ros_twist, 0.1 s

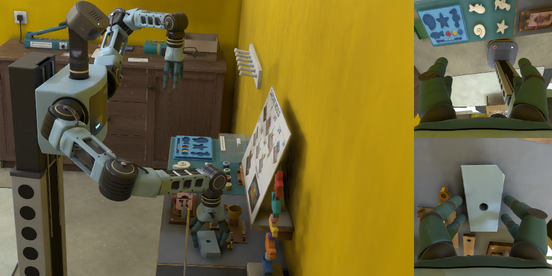R 530 -207 22, 1 0 -100, -96 -27 -1, 67, tips 19 -42 131, 19 41 131, -19 42 131, -19 -42 131. L 316 291 371, 0 0 -100, 0 -100 0, 112, tips 19 66 131, 19 -66 131, -19 -66 131, -19 66 131. Base. Camera 639 -1681 1011, -8 91 -40, 99 12 6

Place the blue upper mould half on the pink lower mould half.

right_twist: {linear: {x: 0.000, y: 0.000, z: 0.000}, angular: {x: 0.00, y: 0.00, z: 0.00}}
right_gripper: {position: 0.057}
right_thumb: {thumb_x: 0.000, thumb_y: 0.000, thumb_z: 0.000}
right_index: {index_x: 0.000, index_y: 0.000, index_z: 0.000}
right_middle: {middle_x: 0.000, middle_y: 0.000, middle_z: 0.000}
right_ring: {ring_x: 0.000, ring_y: 0.000, ring_z: 0.000}
left_twist: {linear: {x: 0.000, y: 0.000, z: 0.000}, angular: {x: 0.00, y: 0.00, z: 0.00}}
left_gripper: {position: 0.112}
left_thumb: {thumb_x: 0.000, thumb_y: 0.000, thumb_z: 0.000}
left_index: {index_x: 0.000, index_y: 0.000, index_z: 0.000}
left_middle: {middle_x: 0.000, middle_y: 0.000, middle_z: 0.000}
left_ring: {ring_x: 0.000, ring_y: 0.000, ring_z: 0.000}
cmd_vel: {linear: {x: 0.000, y: 0.000}, angular: {z: 0.00}}
